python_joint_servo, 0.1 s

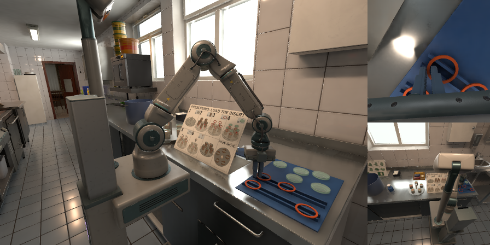R joints 16 34 -29 116 27 37 -107, 405 -287 29, 0 0 -100, 69 -72 0, 9. Torso joints 564. Base. Camera -233 -610 429, 59 76 -25, 78 -62 -3
arm.servo_j([0.283, 0.588, -0.509, 2.027, 0.469, 0.645, -1.865])
arm.gripper.move(0.009)
torso.move(0.564)
base.move(0.000, 0.000, 0.000)

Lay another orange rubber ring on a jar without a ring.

arm.servo_j([0.284, 0.590, -0.508, 2.026, 0.470, 0.644, -1.866])
arm.gripper.move(0.006)
